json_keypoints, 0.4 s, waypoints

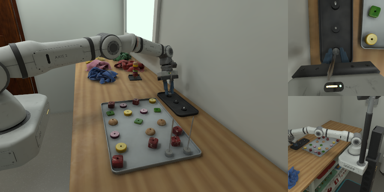R 776 209 33, 3 -37 -93, -100 -8 0, 25. Base. Camera 334 -575 412, 31 85 -42, 94 -33 4
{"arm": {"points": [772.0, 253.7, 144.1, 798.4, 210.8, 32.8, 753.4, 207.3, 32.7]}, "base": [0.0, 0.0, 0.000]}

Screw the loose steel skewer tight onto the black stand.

{"arm": {"points": [773.6, 253.8, 144.7, 807.4, 210.7, 33.5, 745.4, 207.6, 33.2]}}
